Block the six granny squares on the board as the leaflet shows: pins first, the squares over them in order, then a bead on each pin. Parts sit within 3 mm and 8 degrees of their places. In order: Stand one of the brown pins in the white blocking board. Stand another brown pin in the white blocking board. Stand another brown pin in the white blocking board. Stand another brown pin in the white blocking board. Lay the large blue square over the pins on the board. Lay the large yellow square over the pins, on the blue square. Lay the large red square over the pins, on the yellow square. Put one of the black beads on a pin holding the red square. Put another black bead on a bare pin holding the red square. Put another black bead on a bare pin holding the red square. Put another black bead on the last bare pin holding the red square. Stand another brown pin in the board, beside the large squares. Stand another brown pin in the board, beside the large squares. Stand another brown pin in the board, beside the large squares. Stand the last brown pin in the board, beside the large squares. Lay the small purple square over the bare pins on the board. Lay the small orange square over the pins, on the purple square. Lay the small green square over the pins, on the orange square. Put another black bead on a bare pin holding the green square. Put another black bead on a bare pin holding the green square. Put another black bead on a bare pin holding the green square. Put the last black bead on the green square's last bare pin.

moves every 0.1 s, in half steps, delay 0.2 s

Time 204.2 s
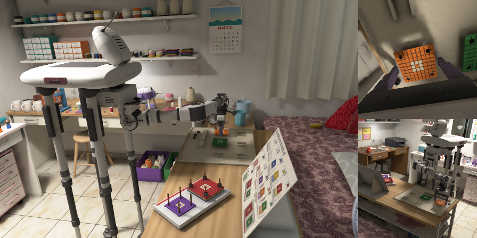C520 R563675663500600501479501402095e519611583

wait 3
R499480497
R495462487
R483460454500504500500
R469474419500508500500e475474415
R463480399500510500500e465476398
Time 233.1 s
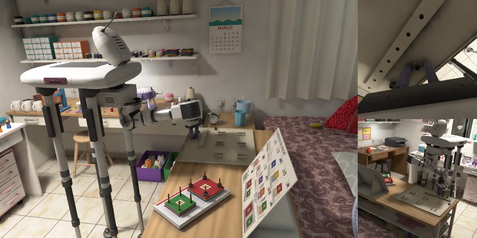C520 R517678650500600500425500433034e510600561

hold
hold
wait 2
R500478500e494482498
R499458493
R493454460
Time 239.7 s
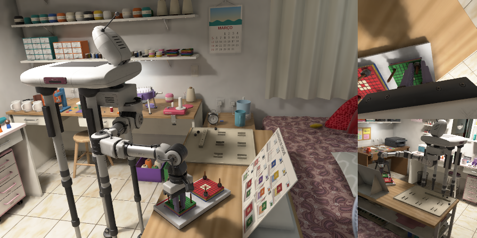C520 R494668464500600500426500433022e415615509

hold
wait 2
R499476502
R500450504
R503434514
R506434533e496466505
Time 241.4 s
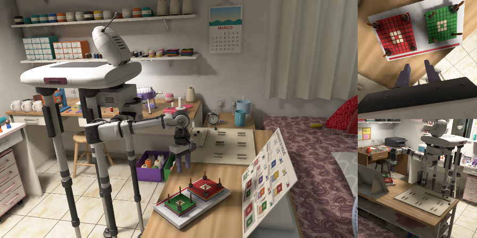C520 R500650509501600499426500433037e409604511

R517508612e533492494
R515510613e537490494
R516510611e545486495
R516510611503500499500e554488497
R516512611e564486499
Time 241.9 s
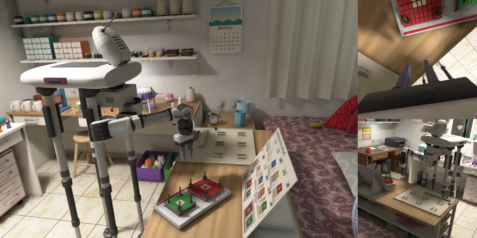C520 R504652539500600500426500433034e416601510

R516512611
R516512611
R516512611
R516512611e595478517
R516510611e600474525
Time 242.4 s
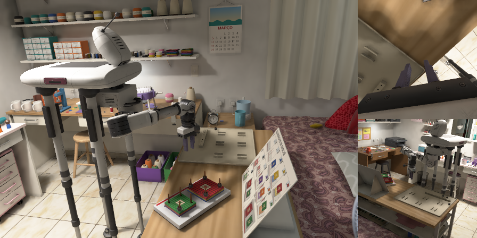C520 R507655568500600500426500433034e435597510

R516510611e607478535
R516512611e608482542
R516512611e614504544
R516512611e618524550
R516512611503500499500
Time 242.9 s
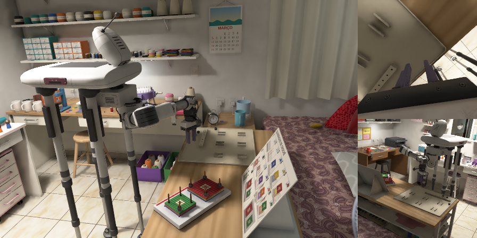C520 R511658598500600500426500433034e462591518

R516512611
R516512611
R516514611
R516514609e577494594
R516516609
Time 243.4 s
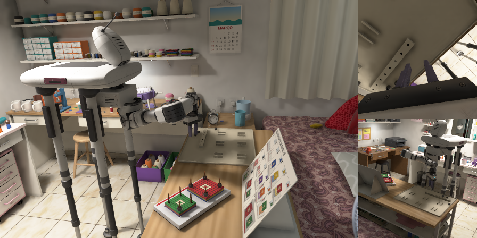C520 R515662627500600500426500433034e491594536

R515516608
R514518606
R511520585e539510577
R509520560e524506556
R505512530
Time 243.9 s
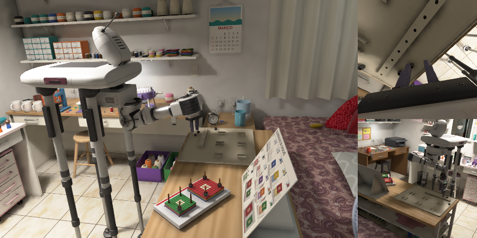C520 R518666655500600500426500433034e510595563

hold
R500500500501500498500
hold
hold
hold
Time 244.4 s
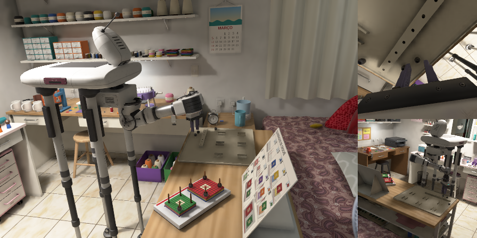C520 R519669661501600501426501433034e513596571

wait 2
R503520499
R503538499
R503544499499500502500
R500536500
R500522500
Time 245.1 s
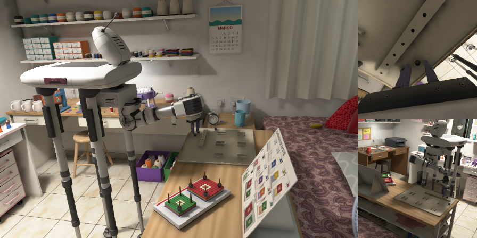C520 R519674661500600501426501433034e514598571

hold
hold
R500500500500500500480
hold
hold
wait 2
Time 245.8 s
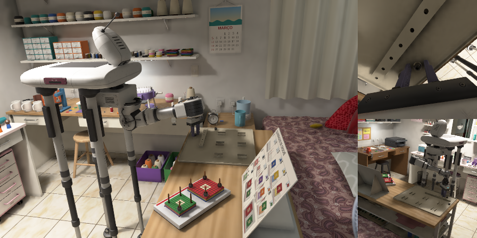C520 R520677661500600500426500433034e515601572

hold
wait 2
R501478498
R498458490e489474489
R491458459e477470457
R483468423e463476423
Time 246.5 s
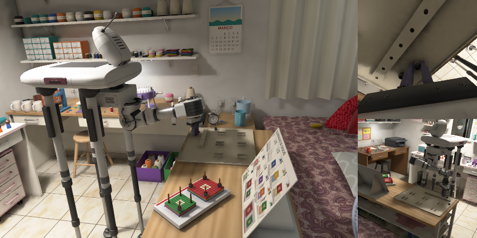C520 R520676661500600500426500433019e514600571

R480476398e449484400
R477480390e438486395
R476484388e428490393
R477484386e420494398
R477484386e410498401
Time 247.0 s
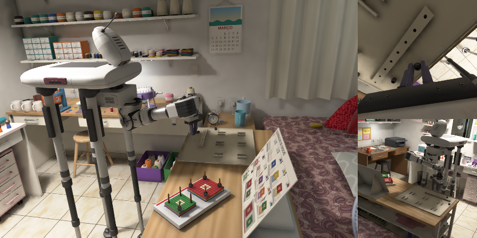C520 R516667641500600501426501433019e504594552

R477486386e400502407
R477486386e391504414
R477486386e385508423
R477488386e379512431
R477488386e376516443
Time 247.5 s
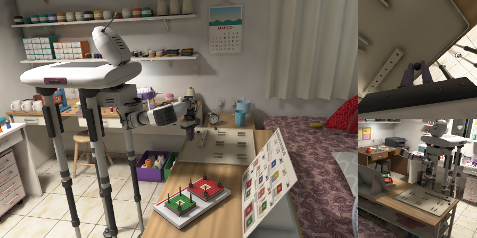C520 R510663611500600501426501433019e478594526

R476488388e374518455
R476488388e375518466
R477488386
R478486384
R477488386
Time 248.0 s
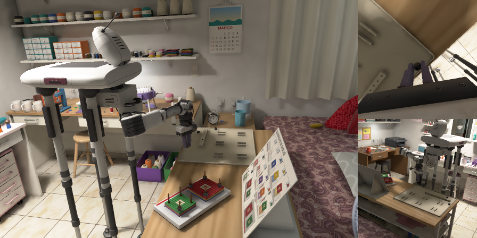C520 R504660581500600501426501433019e445599511

R477488386e403516502
R479488387e414512507
R477488386497500501500e426514510
R477488386e434514511
R477488386e443510512
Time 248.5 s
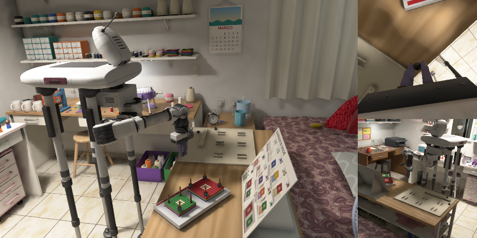C520 R498657551500600501426501433019e417605510

R477488386e456508512
R477490386e463508510
R479490387e473506508
R479490387e482504506
R477492386e488506503
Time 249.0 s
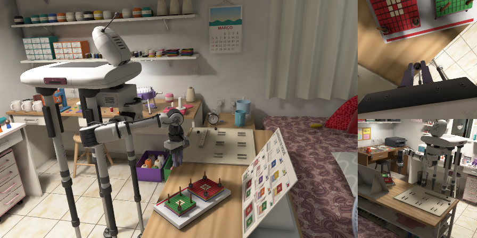C520 R492653520500600501426501433019e402608513

R477494386e497502501
R477494386e505502498
R479496391e510500496
R484502410e513502495
R489506434e513502495
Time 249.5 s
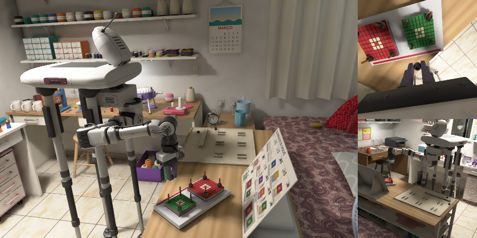C520 R486651490501600501426501433019e400609513

R496506464e510502496
Re505500498
hold
hold
hold
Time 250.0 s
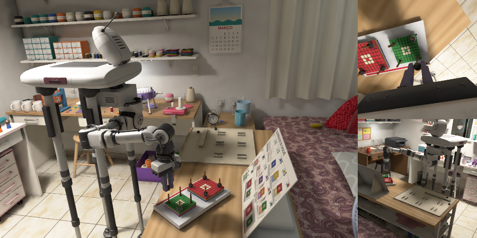C520 R484652475501600501426501433019e402610512

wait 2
R499514502
R497528501
R497530501
R499524502
R499520502
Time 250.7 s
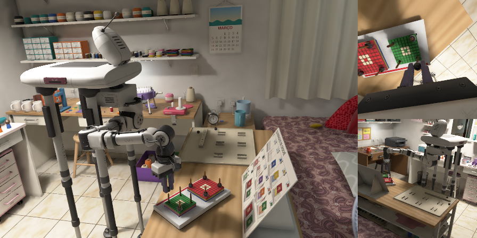C520 R483655476501600500426501433019e401612512

R499518502
R498518506
R497516507
R498510504
R500506500
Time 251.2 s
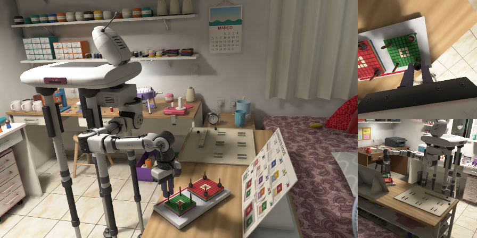C520 R483661476501600500426501433019e400615512

R501516498e500502500
R502528496e503504499
R501528498
R503522499
R500512500
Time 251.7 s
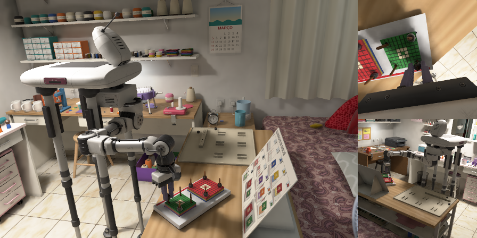C520 R483665477501600500426501433019e400616513

hold
hold
hold
R500500500500500500515
R500500500500500500513
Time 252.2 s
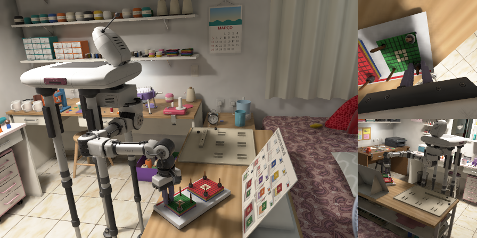C520 R483668477501600500426501433019e400618513

hold
hold
hold
hold
hold
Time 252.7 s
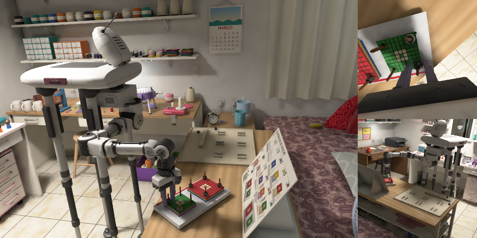C520 R483668477501600500426501433032e400618513

hold
R500476500
R501452503
R504436517
R508438538500500500505
R517454568e498468504
R523474595e498474504
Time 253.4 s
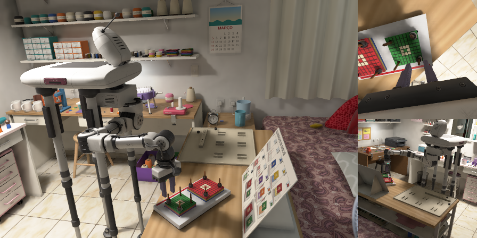C520 R484658479501600500426501433032e400614513

R524490608
R525498611502500501505
R525502611502500501497e508496497
R525506611e515490496
R525508611e523494492
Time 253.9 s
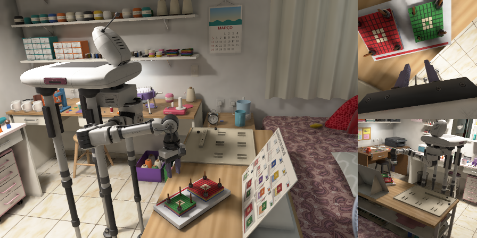C520 R489653505500600500426500433037e399610513

R526508611e533494490
R526510611e540492489
R526508611e549488488
R526508611e557486488
R526508611503500499500e567486490
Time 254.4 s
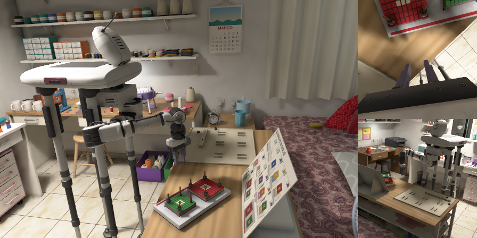C520 R495655534500600500426500433034e407607511

R525508611e576486491
R525508611e585482495
R525508611e594480499
R525508609e603478507
R527508609e611476515
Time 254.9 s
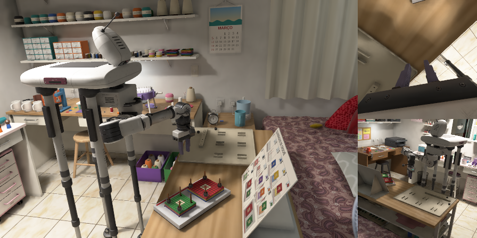C520 R502657563500600500426500433034e426602509

R525508611e616478523
R525508611e618480533
R525506611e618480544
R525508609e618482555
R525508609e614484564
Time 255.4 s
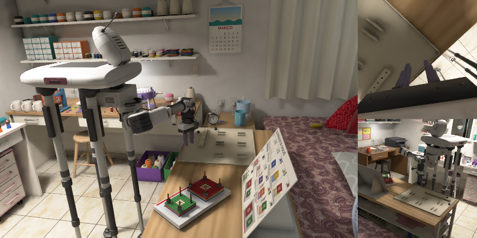C520 R508659592500600500426500433034e456596514

R525508611e607484570
R526506611
R525506611
R525508609
R525508609e577498594
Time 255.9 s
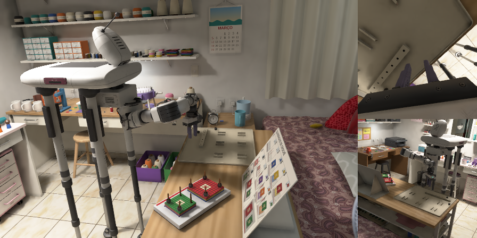C520 R514661621499600500426500433034e486592533

R525508611e569498597
R525508611e562502600
R525510609503500499500e553508599
R525514609e546514600
R523516603e539516597
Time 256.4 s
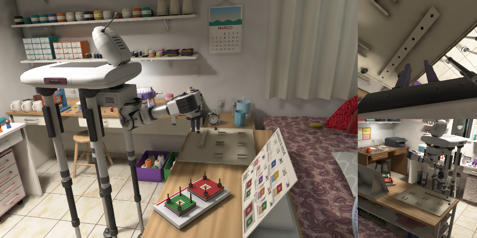C520 R520663651499600500426500433034e506592559

R519520582
R513522556
R508516527
hold
hold
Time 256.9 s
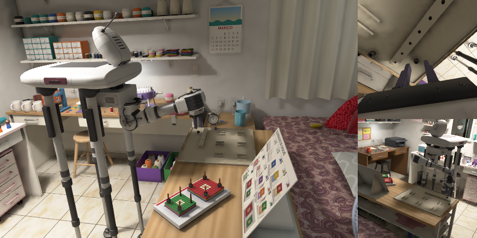C520 R525668672499600501426500433034e516596581

hold
R500500500
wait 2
R500520500498498499500
R500538500
R500544500
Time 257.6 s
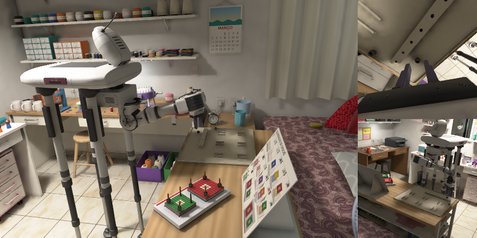C520 R525668672500600501426501433034e516597582

R500536500
R500522500e502504505
hold
hold
R500500500500500500480
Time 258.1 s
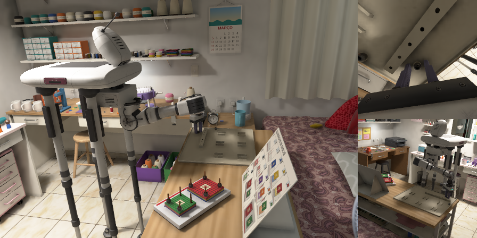C520 R525677672500600500426500433034e517601583

hold
hold
hold
hold
hold
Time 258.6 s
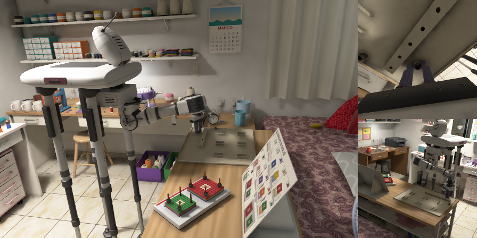C520 R525677673500600500426500433019e517600584

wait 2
R501480498
R499458491
R495454461
R491464424e474472428
R489474399e464474406
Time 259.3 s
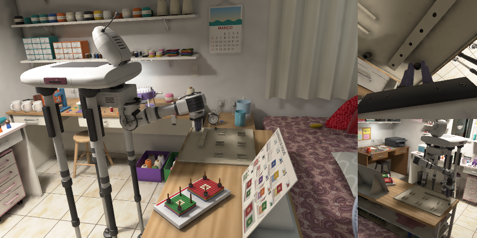C520 R525672671500600500426501433019e517598582

R489480389e455480396
R488484386e449486396
R488486386497500501500e442490397
R486488385e435494403
R487488383e424496402
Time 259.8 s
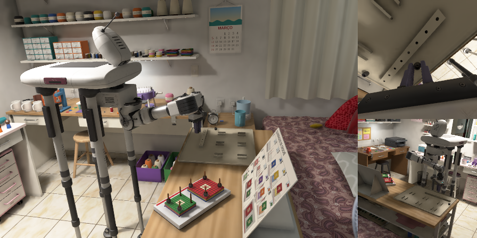C520 R522666644501600501426501433019e507593558

R489488384e418498406
R488488386e412500415
R488490386e406504421
R489490384e401508427
R489488384e397510434
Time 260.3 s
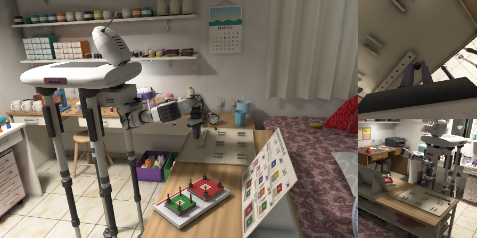C520 R519662613501600500426501432019e486592532

R488488386e399510446
R488490386e398510454
R488490386
R486488385
R488488386
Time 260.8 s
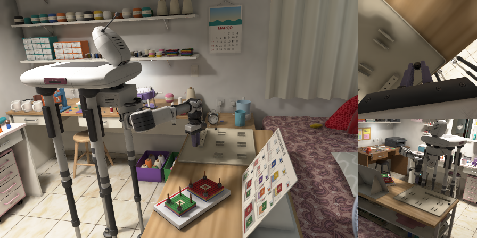C520 R517660583501600500426501432019e459595516

R489488384e417510486
R489488384e423504493
R488488386
R488488386
R488488386497500501500
